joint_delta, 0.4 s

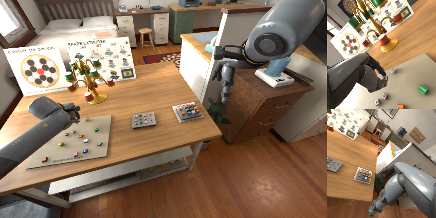R joints 58 70 -24 118 -110 97 -129, 493 -154 1142, 0 0 -100, 100 0 0, 96, tips 17 -13 122, 29 106 123, 6 107 125, -18 107 121. L joints -4 66 -9 108 31 -60 56, 543 483 872, 4 2 -100, -89 -45 -4, 1, tips 17 -32 123, 24 -56 125, 6 -44 72, -13 -40 64. Torso joints 649. Camera 131 6 1405, 69 5 -72, 7 -100 0

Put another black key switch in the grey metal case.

R499500500500500499500500 L615426394537411374592499t501497499i500503499m500500500r500500500
